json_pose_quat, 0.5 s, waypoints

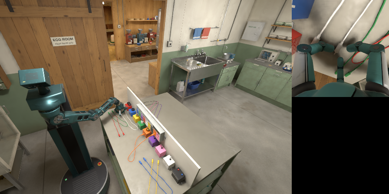R -168 561 877, 0 -1 -100, 14 -99 1, 36, tips 0 -26 136, 23 13 137, -23 13 137. Base. Camera 1011 188 1943, -71 43 -56, 50 86 3
{"arm": {"position": [-0.168, 0.561, 0.877], "rotation": [0.003, 0.998, 0.068, 0.001], "gripper": 0.036, "thumb": [0.000, -0.026, 0.136], "index": [0.023, 0.013, 0.137], "middle": [-0.023, 0.013, 0.137]}, "base": [0.000, 0.000, 0.000]}

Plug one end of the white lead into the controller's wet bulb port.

{"arm": {"position": [-0.167, 0.561, 0.856], "rotation": [0.001, 0.998, 0.068, 0.000], "thumb": [0.000, -0.025, 0.136]}, "base": [-0.001, 0.000, 0.001]}
